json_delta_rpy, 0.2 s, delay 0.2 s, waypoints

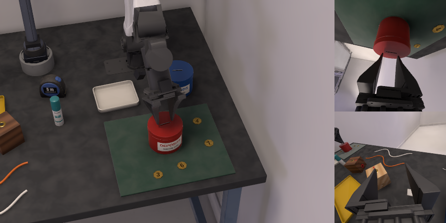R 301 -379 119, 77 60 -22, 61 -79 -3, 75. L 398 309 96, 56 8 -83, -13 99 1, 36. Camera 1356 94 1136, -68 16 -72, 23 97 0

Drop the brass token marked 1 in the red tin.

{"right": {"position": {"x": 0.0, "y": 0.1, "z": 0.0}}, "left": {"position": {"x": -5.6, "y": -1.6, "z": 34.1}, "rotation": {"roll": -0.1, "pitch": 3.7, "yaw": -1.7}, "grip": 0.66}}
